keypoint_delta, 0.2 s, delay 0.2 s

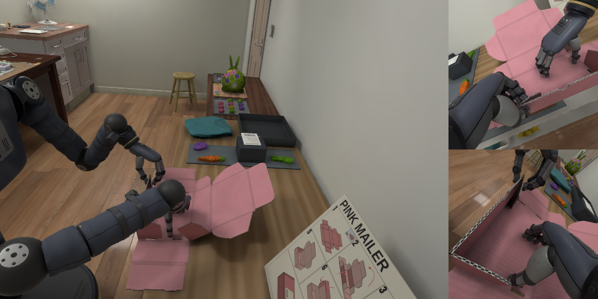R -109 632 634, 2 100 1, -3 -1 100, 82, tips 15 -1 124, 21 96 125, 4 96 125, -13 96 122, -27 96 107. L -206 583 765, 7 96 -27, -100 6 -5, 9, tips 14 -36 122, 20 -61 124, 4 -60 123, -12 -61 122, -28 -63 109. Base. Camera 1428, 4 50 87, 100 -8 0

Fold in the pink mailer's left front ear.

R501516502497497483496503504t501497499i500500500m499514500r500500500l500500500 L488512545509501487556485495t501512501i500489501m500493502r500493500l500493500 B500500500
